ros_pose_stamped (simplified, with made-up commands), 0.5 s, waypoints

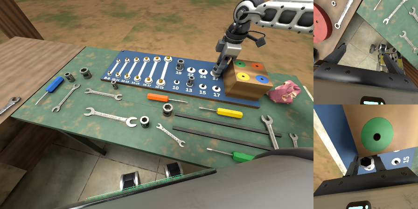R 482 -380 51, 0 0 -100, -90 43 0, 40. L 328 406 216, 0 0 -100, 0 -100 0, 110. Base. Head -12 55. Camera 111 -15 388, 56 -12 -82, -21 -98 0
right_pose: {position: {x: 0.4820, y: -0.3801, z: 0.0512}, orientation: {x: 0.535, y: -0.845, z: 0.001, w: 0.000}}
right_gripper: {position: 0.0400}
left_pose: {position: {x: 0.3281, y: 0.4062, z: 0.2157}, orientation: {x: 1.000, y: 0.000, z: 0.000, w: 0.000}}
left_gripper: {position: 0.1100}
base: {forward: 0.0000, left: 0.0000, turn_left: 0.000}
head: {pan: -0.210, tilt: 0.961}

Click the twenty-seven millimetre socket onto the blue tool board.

right_pose: {position: {x: 0.4818, y: -0.3796, z: 0.0272}, orientation: {x: 0.539, y: -0.842, z: 0.001, w: -0.005}}
right_gripper: {position: 0.0000}
left_pose: {position: {x: 0.3279, y: 0.4064, z: 0.2157}, orientation: {x: 1.000, y: 0.000, z: 0.000, w: 0.000}}
